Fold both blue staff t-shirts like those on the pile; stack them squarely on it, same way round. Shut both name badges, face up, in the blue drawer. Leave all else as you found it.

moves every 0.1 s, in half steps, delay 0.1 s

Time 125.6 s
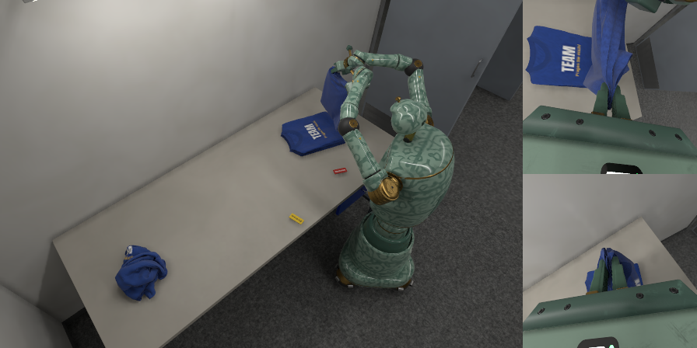C550 R597785677457571555588521542009e692758642 L616785626502585553595483525009e593759533

B500478507
B500481506
B500484506
B500487505
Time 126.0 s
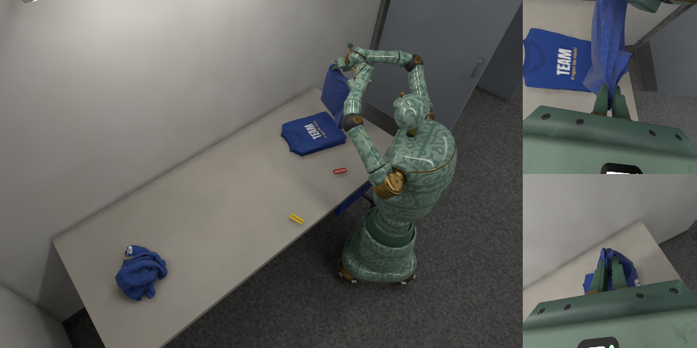C550 R598785682455571554587521544009e694758649 L619785633501585553595483527009e597759538

B499490503
B499493502
hold
hold
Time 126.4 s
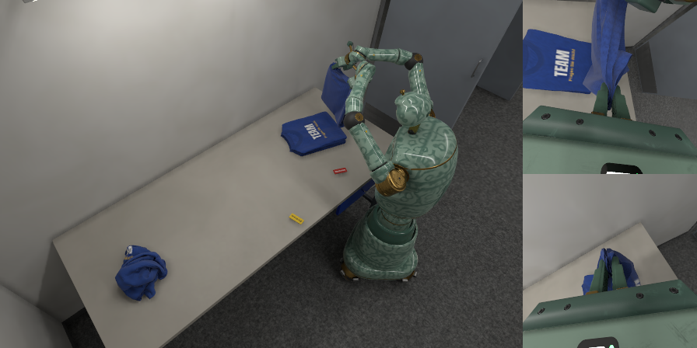C550 R599785685455571554587521545009e695758652 L620785635500585553595483527009e599759540

hold
hold
hold
R501498499 E497510
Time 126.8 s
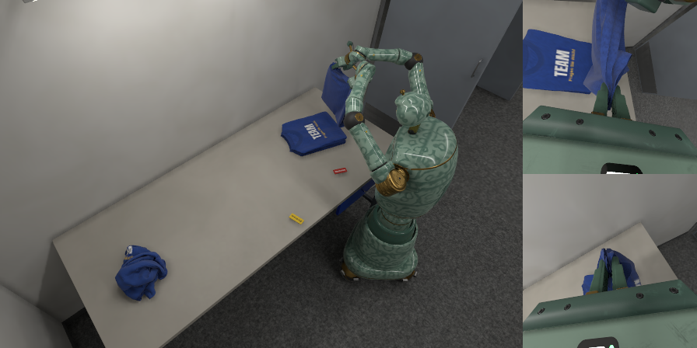C550 R599785685455571554587521545009e695758652 L620785635500585553595483527009e599759540

E491530
E485549
L501498499 E484553
E488537
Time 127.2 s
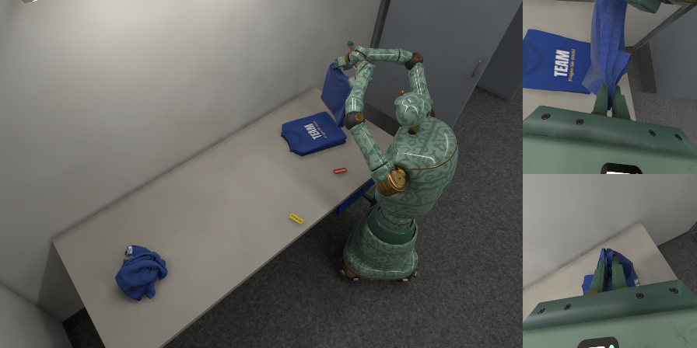C550 R599785684455571554587521545009e695758652 L620785635500585553595483527009e599759540

hold
hold
hold
hold
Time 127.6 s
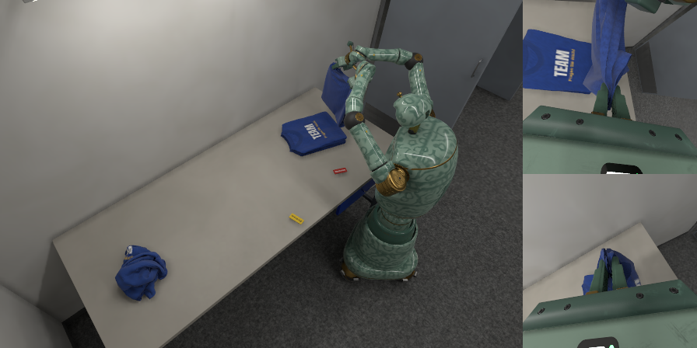C550 R599785684455571554587521545009e695758652 L620785635500585553595483527009e599759540

hold
hold
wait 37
R508508494500500500500 L508508491499500499500
R515518490499500499500 L517520486497500497500
